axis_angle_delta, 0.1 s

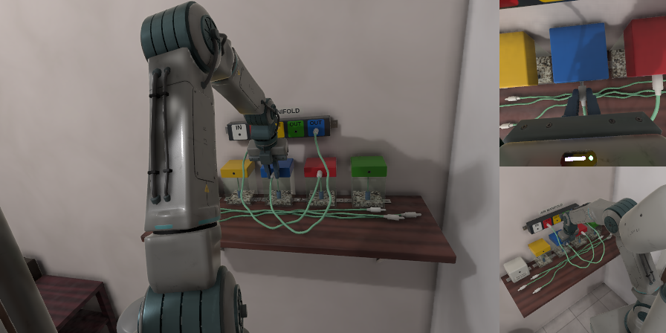R 587 215 128, 33 13 -94, 35 -94 0, 13. Camera -108 -260 459, 73 59 -33, 59 -80 -12

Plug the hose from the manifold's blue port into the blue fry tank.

position: 1.1 0.5 0.0; rotation: 0.40 -0.92 -0.01 1.1; gripper: 0.0
